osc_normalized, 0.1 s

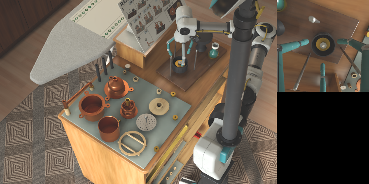R 480 -472 105, 0 0 -100, 33 94 1, 92, tips 0 -52 200, 45 26 200, -46 26 200. Base. Camera -146 678 1615, 37 -45 -81, -81 -58 -4

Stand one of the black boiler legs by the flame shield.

[0.020, 0.033, 0.133, 0.001, -0.002, -0.014, 0.20, 0.000, 0.023, 0.000, -0.021, -0.012, 0.000, 0.019, -0.009, 0.000, 0.000, 0.000, 0.000]
